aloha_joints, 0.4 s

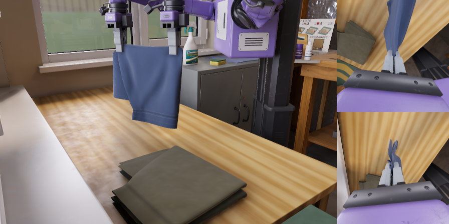R joints 98 -18 95 42 51 121 50, 525 144 1088, 0 -1 -100, -51 -86 0, 10. L joints 138 78 59 139 70 116 -10, 333 254 1088, -1 0 -100, -51 -86 0, 7. Torso joints 796. Base. Camera 366 1159 1188, -1 -94 -33, -100 2 -2
[2.403, 1.368, 1.038, 2.428, 1.218, 2.022, -0.175, 0.07, 1.709, -0.316, 1.667, 0.727, 0.889, 2.112, 0.866, 0.10, 0.796, 0.000, 0.000, 0.000]

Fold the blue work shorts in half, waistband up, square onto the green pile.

[2.407, 1.372, 1.038, 2.430, 1.216, 2.028, -0.178, 0.04, 1.710, -0.317, 1.667, 0.728, 0.890, 2.112, 0.867, 0.06, 0.797, 0.009, 0.001, 0.223]
